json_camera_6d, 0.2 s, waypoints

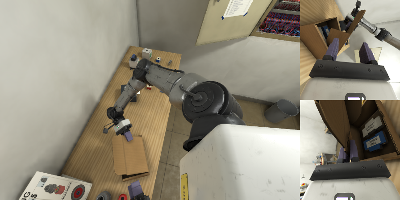R -118 219 765, 49 85 -21, -65 51 56, 7. L -74 393 625, -38 -76 52, 30 -64 -71, 58. Base. Head -85 57. Camera 896, 0 -54 -84
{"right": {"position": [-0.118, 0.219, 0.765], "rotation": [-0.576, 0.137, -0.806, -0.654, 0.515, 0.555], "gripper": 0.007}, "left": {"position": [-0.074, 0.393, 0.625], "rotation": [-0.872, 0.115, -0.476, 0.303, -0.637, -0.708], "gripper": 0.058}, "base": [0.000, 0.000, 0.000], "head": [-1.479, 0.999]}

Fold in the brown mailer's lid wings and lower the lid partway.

{"right": {"position": [-0.118, 0.219, 0.766], "rotation": [-0.567, 0.127, -0.814, -0.660, 0.520, 0.542], "gripper": 0.000}, "left": {"position": [-0.071, 0.386, 0.613], "rotation": [-0.876, 0.324, -0.358, 0.076, -0.639, -0.765], "gripper": 0.092}, "base": [0.000, 0.000, 0.000], "head": [-1.476, 1.000]}
